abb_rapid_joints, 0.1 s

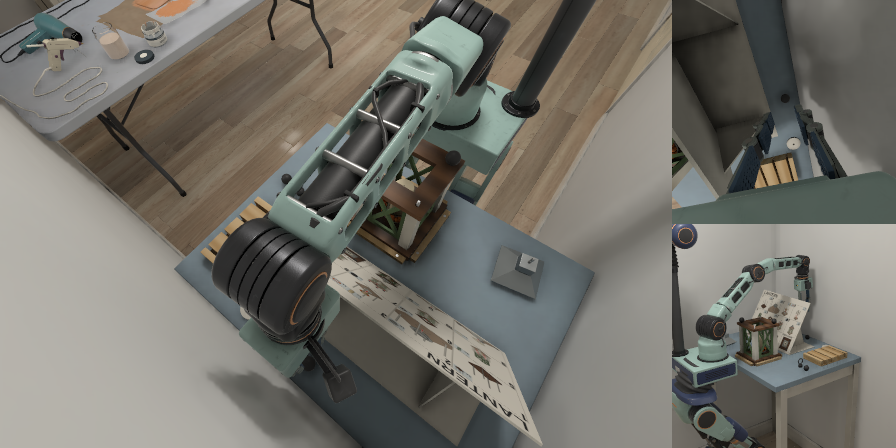R joints -16 50 -16 43 12 83 92, 692 109 190, 9 1 -100, 100 4 9, 38. Torso joints 284. Base. Camera 692 203 698, -33 -33 -88, -63 78 -6
MoveAbsJ [-15.7,49.9,-16.5,42.9,12.5,83.2,92.2], vmax, fine, tool0;
g_MoveTo 38.4;
Set_torso [283.6];
Set_base [0.0,0.0,0.0];

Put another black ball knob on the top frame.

MoveAbsJ [-15.6,51.4,-16.0,49.6,12.8,74.6,90.4], vmax, fine, tool0;
Set_base [-0.1,0.0,0.0];
